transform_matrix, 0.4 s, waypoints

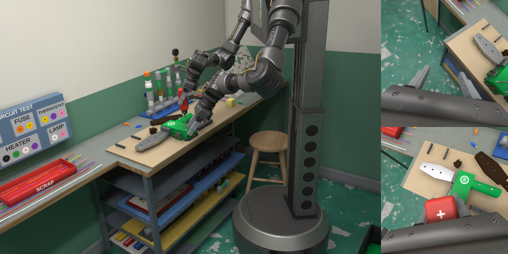R 515 38 229, 48 -4 -88, -8 -100 0, 42. L 478 290 187, 58 0 -81, 0 -100 0, 69. Base. Camera 455 1618 797, 1 -91 -41, -100 2 -8
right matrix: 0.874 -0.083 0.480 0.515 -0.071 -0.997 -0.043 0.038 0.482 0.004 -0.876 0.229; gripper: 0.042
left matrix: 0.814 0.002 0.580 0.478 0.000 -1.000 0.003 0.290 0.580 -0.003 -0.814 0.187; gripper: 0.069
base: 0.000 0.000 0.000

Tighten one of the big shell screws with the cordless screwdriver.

right matrix: 0.876 -0.098 0.473 0.515 -0.085 -0.995 -0.049 0.038 0.475 0.002 -0.880 0.217; gripper: 0.032
left matrix: 0.815 0.002 0.579 0.480 0.000 -1.000 0.003 0.290 0.579 -0.003 -0.815 0.188
base: 0.000 0.000 -0.001
